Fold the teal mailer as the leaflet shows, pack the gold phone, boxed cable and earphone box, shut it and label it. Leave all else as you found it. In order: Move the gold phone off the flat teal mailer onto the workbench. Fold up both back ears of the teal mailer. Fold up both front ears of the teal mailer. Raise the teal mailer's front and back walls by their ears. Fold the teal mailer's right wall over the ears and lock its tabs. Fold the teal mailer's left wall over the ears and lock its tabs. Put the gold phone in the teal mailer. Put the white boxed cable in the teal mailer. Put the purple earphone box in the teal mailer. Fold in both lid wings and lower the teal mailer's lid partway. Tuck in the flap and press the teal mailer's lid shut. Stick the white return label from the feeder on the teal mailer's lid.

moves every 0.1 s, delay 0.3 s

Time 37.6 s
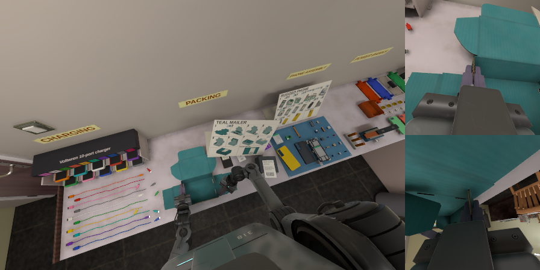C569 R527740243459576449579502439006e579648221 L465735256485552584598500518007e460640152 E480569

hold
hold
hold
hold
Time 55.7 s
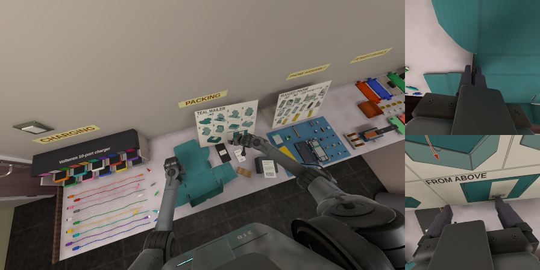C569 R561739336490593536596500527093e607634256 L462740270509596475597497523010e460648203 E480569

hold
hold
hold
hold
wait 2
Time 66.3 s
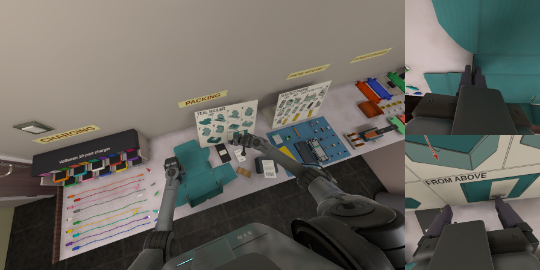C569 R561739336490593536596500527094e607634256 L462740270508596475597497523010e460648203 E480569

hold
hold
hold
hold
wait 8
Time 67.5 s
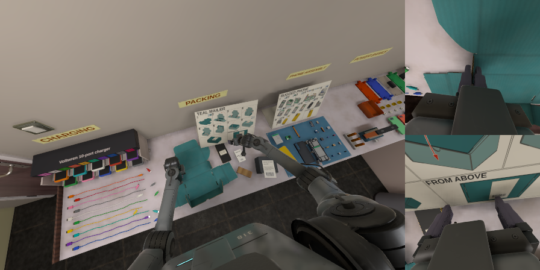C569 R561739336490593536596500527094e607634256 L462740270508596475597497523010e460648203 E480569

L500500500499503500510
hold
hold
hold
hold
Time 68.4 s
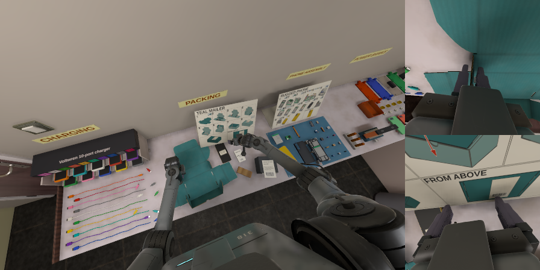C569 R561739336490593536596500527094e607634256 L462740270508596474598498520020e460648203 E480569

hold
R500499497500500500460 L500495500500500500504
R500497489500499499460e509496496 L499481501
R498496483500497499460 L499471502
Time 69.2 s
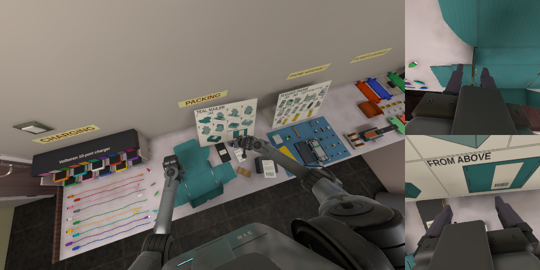C569 R560738330490593536595498533080e611633255 L462730271508597475598497520040e459648199 E480569

R499500500500499499460 L501500501501500500506
R490500497501493497460 L504498501503499501500
R480500495501486495463 L509496503505498501500
R476501494501483494500 L514497504507498501500
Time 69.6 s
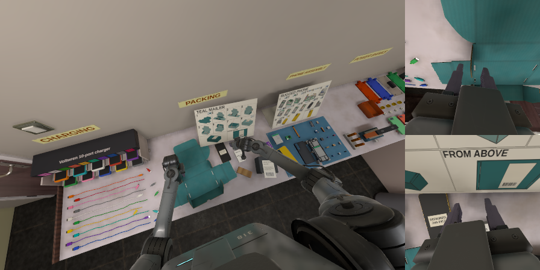C569 R558738329490593536593495537037e610633255 L463728271508597476598497520040e458648198 E480569

R476500495501482493500 L519499506510497502500e500501484
R476500494501482493500 L522500505512496502500
R475501493502482493500 L522500505512496502500
R477501494502483493500 L522500506512496502500
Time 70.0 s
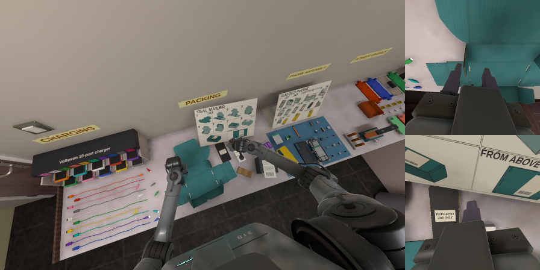C569 R549738327491593535580486558000e607634259 L469727273506599488597497524046e459649193 E480569

R477500494501483493500 L522500506512496502500
R476500494501483493500 L522500506512496502500
R476501494501483494500 L522499506512497502500
R476501494501483494500 L522499506513497502500
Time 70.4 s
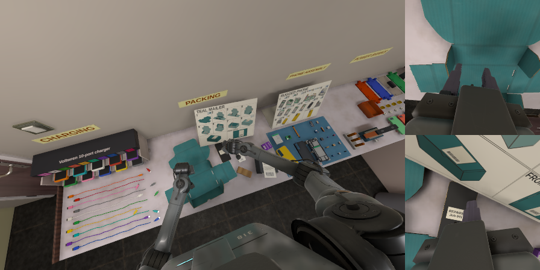C569 R538738324491593534560477577000e602634263 L479726275503600506596495529046e458649187 E480569

R476500494501482493500 L522499506513496502500
R477500494502482493500 L521499506512496502500
R477500495502483493500 L522499506512496502500
R476501494501483493500 L522499506512496502500
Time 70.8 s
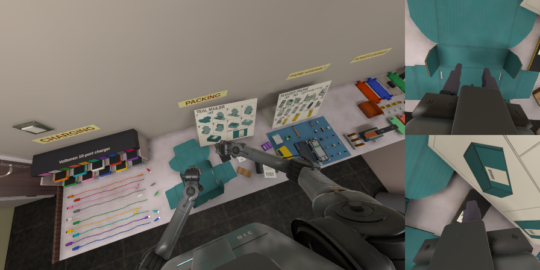C569 R527738322491594534534471589000e596635267 L489726277499597525594492533046e456649185 E480569

R476501494501483493500 L522498505512496503500
R477500494501483493500 L522498506512496503500
R475501495501483494500 L524500506511497502500
R467505498501486495500e467500511 L527504509509498501500
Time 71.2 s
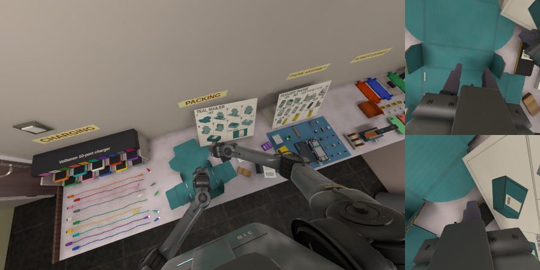C569 R516739319493594534506466594000e588635272 L498726280493590543592489537046e459649186 E480569

R462508501501490496500 L528506511506498501500
R474505503500495498500 L517504508
R492502501500498499500 L506502502
hold
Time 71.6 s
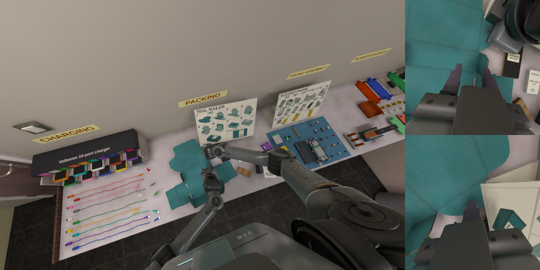C569 R502741318493594534483465592000e574636276 L510727284489583554591486539046e468647191 E480569

R500500499
hold
hold
hold
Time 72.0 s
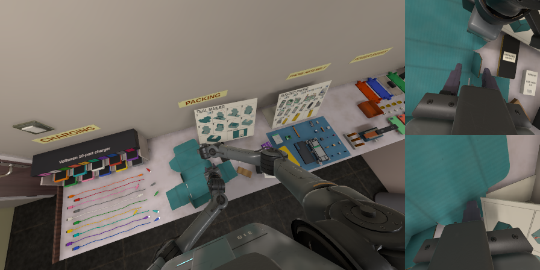C569 R500741319493594534481466592000e572636276 L512727284489583554591486539046e470647192 E480569

hold
hold
hold
hold
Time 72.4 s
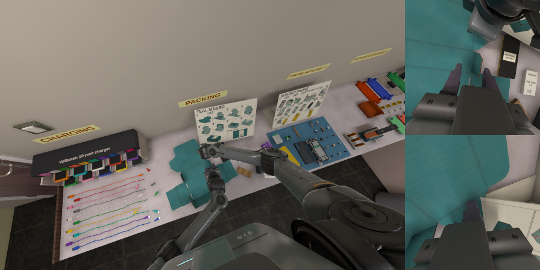C569 R500741319493594534481466592000e572636276 L512728284489583554591486539046e470647192 E480569

hold
hold
hold
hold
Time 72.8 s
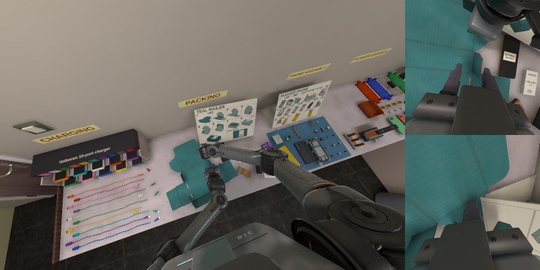C569 R500741319493594534481466592000e572636276 L512728284489583554591486539046e470647192 E480569

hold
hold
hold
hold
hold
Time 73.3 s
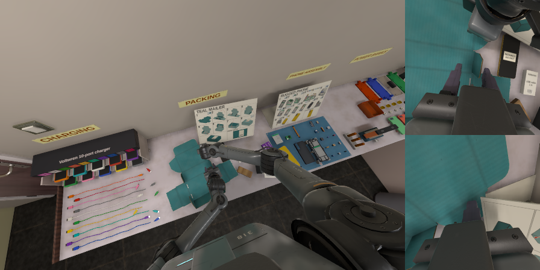C569 R500741319493594534481466592000e572636276 L512728284489583554591486539046e470647192 E480569

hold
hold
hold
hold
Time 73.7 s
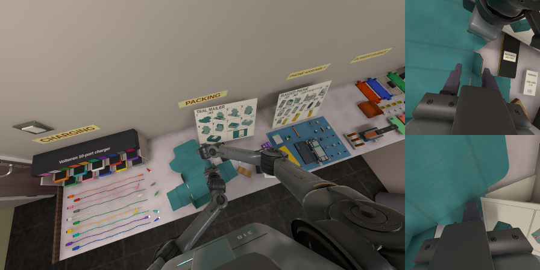C569 R500741319493594534481466592000e572636276 L512728284489583554591486539046e470647192 E480569

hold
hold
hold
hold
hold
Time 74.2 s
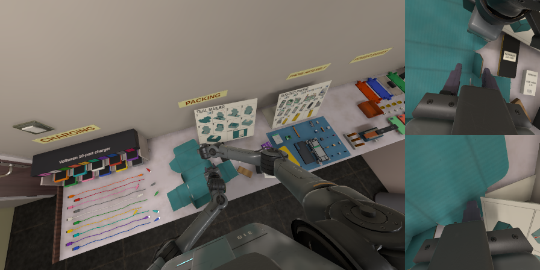C569 R500741319493594534481466592000e572636276 L512728284489583554591486539046e470647192 E480569

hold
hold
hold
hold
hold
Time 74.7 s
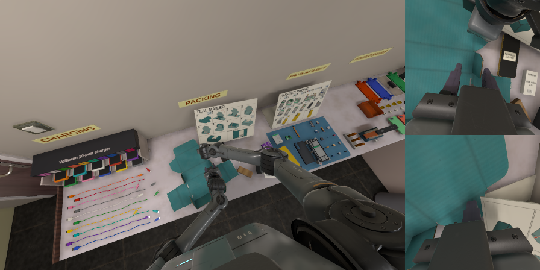C569 R500741319493594534481466592000e572636276 L512728284489583554591486539046e470647192 E480569

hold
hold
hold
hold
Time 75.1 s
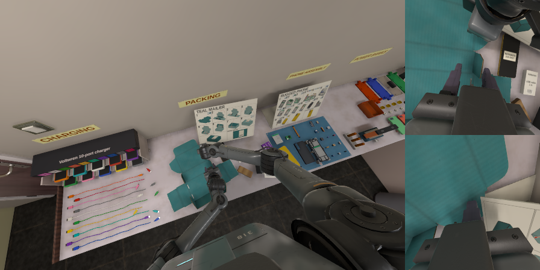C569 R500741319493594534481466592000e572636276 L512728284489583554591486539046e470647192 E480569

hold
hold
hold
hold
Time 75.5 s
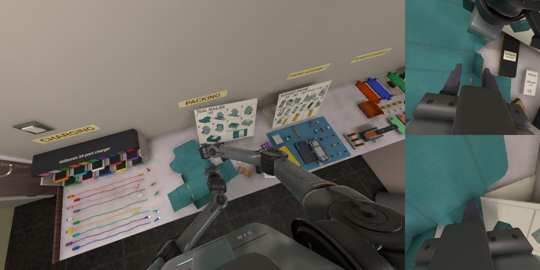C569 R500741319493594534481466592000e572636276 L512728284489583554591486539046e470647192 E480569

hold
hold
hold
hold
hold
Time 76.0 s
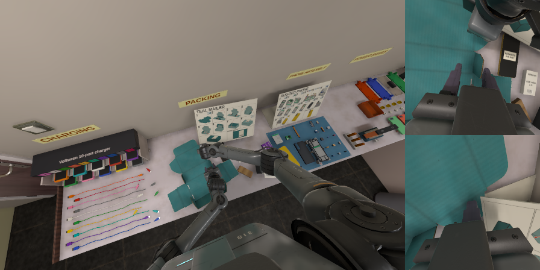C569 R500741319493594534481466592000e572636276 L512728284489583554591486539046e470647192 E480569

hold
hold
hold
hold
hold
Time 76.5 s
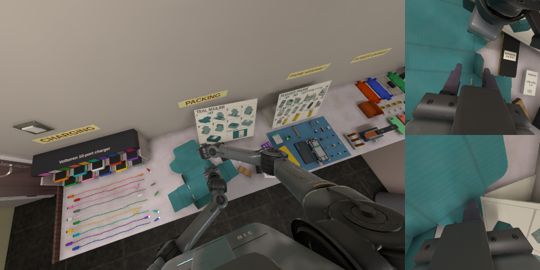C569 R500741319493594534481466592000e572636276 L512728284489583554591486539046e470647192 E480569

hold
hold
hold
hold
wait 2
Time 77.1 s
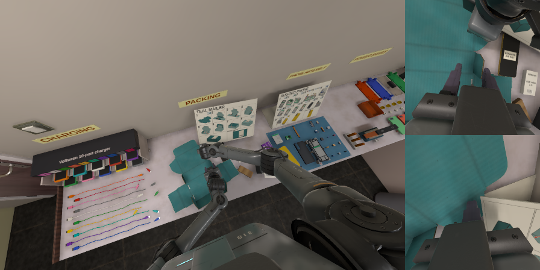C569 R500741319493594534481466592000e572636276 L512728284489583554591486539046e470647192 E480569

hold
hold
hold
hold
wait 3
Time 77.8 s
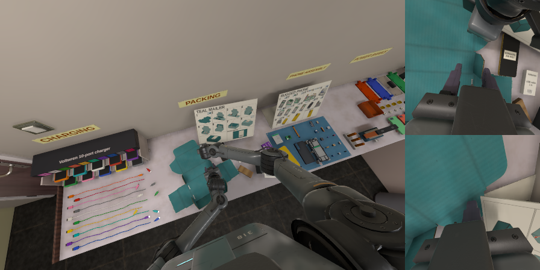C569 R500741319493594534481466592000e572636276 L512728284489583554591486539046e470647192 E480569

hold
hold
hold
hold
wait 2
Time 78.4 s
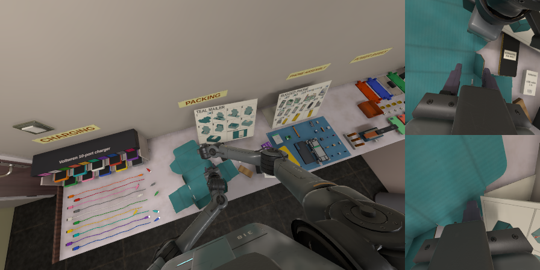C569 R500741319493594534481466592000e572636276 L512728284489583554591486539046e470647192 E480569

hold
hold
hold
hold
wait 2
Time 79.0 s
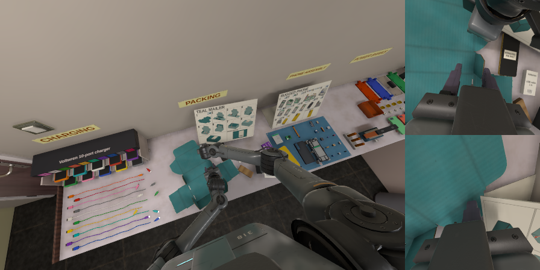C569 R500741319493594534481466592000e572636276 L512728284489583554591486539046e470647192 E480569

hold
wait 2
Le492501506
L501500500e487502510
R499500501 L500502502e489501510
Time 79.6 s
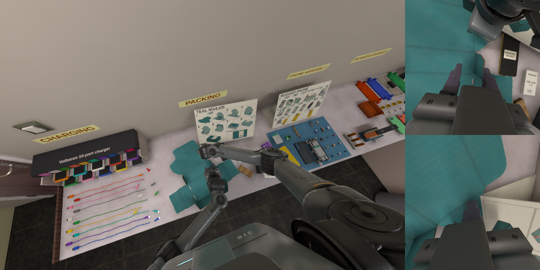C569 R500741319493594534481466592000e572636276 L512728284489583554591486539046e470647192 E480569

R500499504 L500508507e498500511
R499499507500501500500 L500515513501499499494e505498512
R499499509 L500517516502499497500e505497513
R499499508 L497520512501500496500e499498512
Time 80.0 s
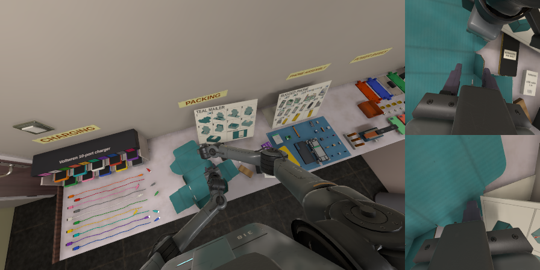C569 R500741319493594534481466592000e571636276 L512729285489583554591486540046e466647197 E480569

R497499507 L492522509501501496500e493500511
R498499508 L495516509502501495500e493500508
L498508505
L500502503501501499500
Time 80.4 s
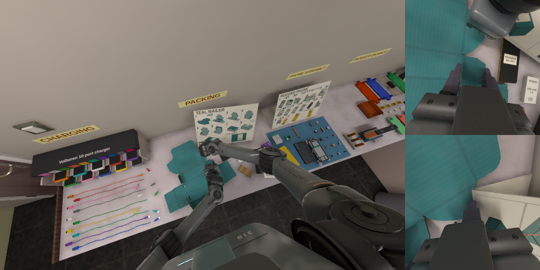C569 R499741322493594534481466592000e569635277 L511737292494582557590479539040e466647202 E480569

hold
R499499505 L499500501500500500460
hold
R499499505
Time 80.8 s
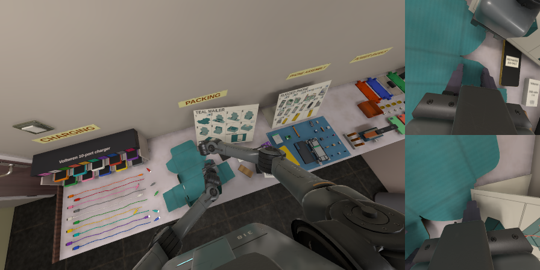C569 R500741323494594533482466592000e569635278 L511739293497581558589476538040e466647204 E480569

hold
hold
hold
L500500501
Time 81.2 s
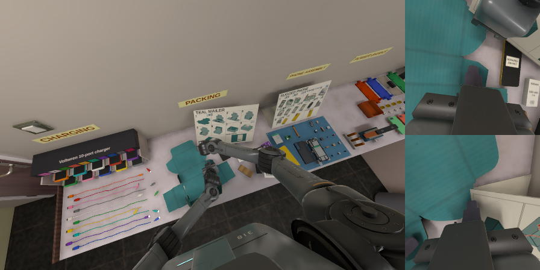C569 R500741323494594533482466592000e569635278 L511739293497581558589476538000e466647204 E480569

hold
hold
hold
hold
hold
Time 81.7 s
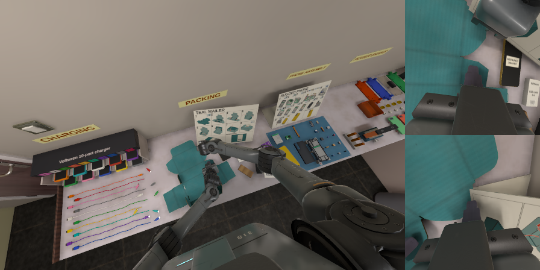C569 R499741323494594533482466592000e569635278 L511739293497581558589476538000e466647204 E480569

L499499503
hold
hold
hold
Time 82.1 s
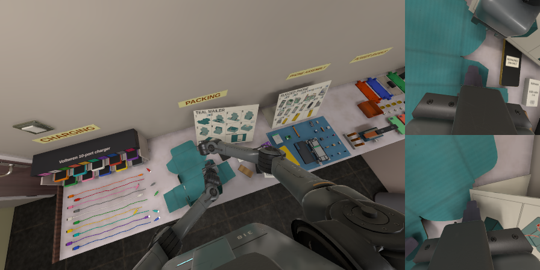C569 R499741323494594533482466592000e569635278 L511739293497581558589476538000e466647204 E480569

hold
hold
hold
hold
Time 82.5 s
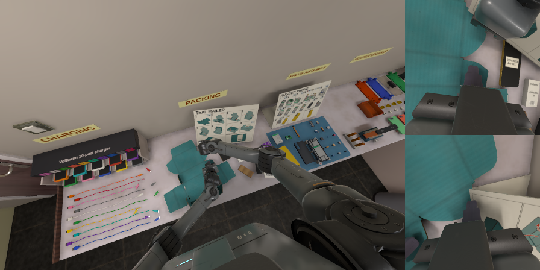C569 R499741323494594533482466592000e569635278 L511739293497581558589476538000e466647204 E480569

hold
hold
hold
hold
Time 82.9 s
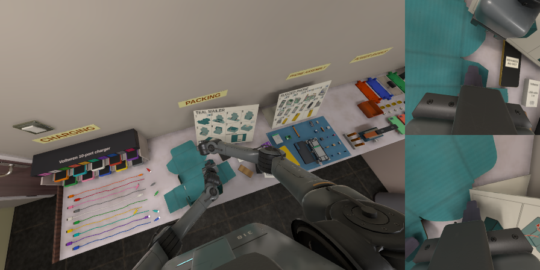C569 R499741323494594533482466592000e569635278 L511739293497581558589476538000e466647204 E480569

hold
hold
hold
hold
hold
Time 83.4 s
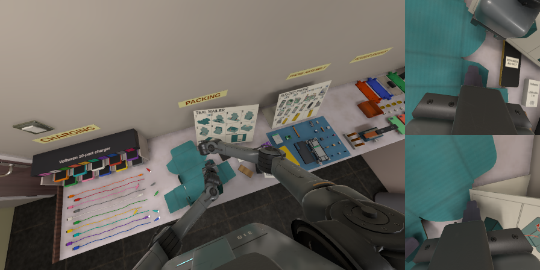C569 R499741323494594533482466592000e569635278 L511739293497581558589476538000e466647204 E480569

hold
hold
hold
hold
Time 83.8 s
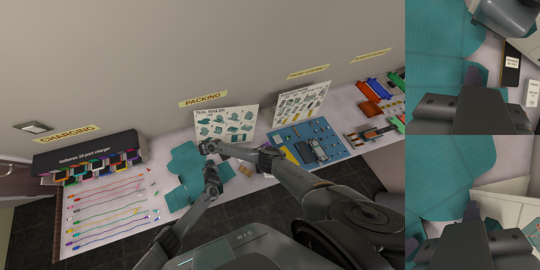C569 R499741323494594533482466592000e569635278 L511739293497581558589476538000e466647204 E480569

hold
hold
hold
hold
